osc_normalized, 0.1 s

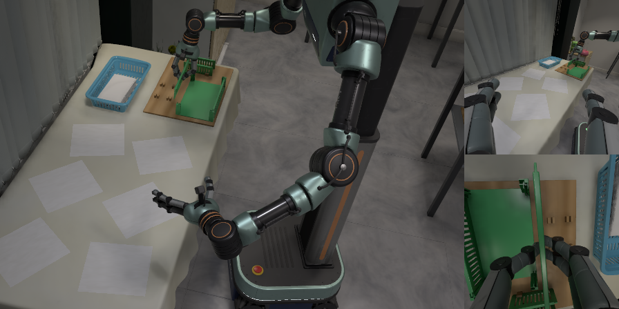R 468 -372 856, 16 10 -98, 95 -30 13, 0, tips 0 -7 144, 12 6 146, -12 6 146. L 490 381 1027, 38 -89 -23, -92 -40 1, 126, tips 0 75 145, 12 -74 147, -12 -74 147. Base. Camera 559 1332 2064, -14 -72 -68, -99 9 11

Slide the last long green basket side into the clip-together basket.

[-0.019, 0.007, -0.003, 0.000, 0.000, 0.000, 1.00, 0.000, 0.000, 0.000, 0.000, 0.000, 0.000, 0.000, 0.000, 0.000, 0.000, 0.000, 0.000, 0.000, 0.000, 0.000, -1.00, 0.000, 0.000, 0.000, 0.000, 0.000, 0.000, 0.000, 0.000, 0.000, 0.000, 0.000, 0.000]
